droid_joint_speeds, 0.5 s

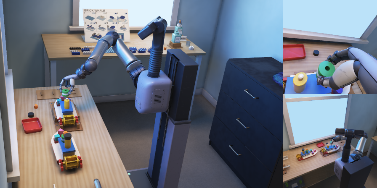R joints 148 49 42 126 71 60 -53, 505 -126 158, 32 36 -88, 77 -64 2, 31, tips 13 17 104, 20 59 105, 5 61 105, -8 36 47. Torso joints 624. Base. Camera 757 1561 1063, -34 -82 -46, -94 33 11

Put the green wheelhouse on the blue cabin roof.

[-0.01, 0.00, 0.00, 0.00, -0.01, 0.00, 0.01, 0.80, 0.000, 0.000, 0.000, 0.000, 0.000, 0.000, 0.000, 0.000, 0.000, 0.000, 0.000, 0.000, 0.000, 0.000, 0.000, 0.000]
